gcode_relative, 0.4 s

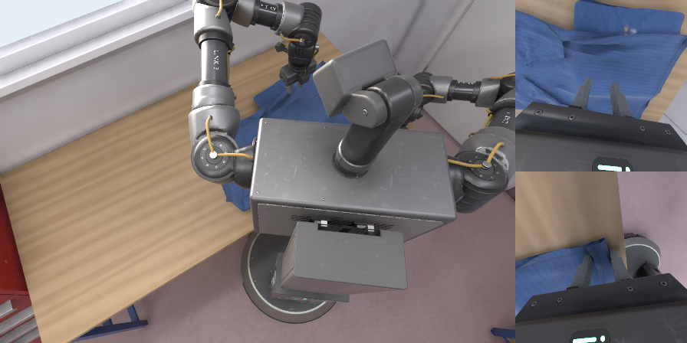R 435 -267 13, 4 3 -100, -79 -61 -5, 33. L 497 96 202, 12 1 -99, 60 -80 7, 35. Base. Camera -203 135 1021, 40 6 -91, 11 -99 -2

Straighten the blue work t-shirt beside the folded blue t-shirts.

T1 G91 G1 X2.5 Y1.8 Z-0.1 A0.1 B-0.3 C0.0 S24.1
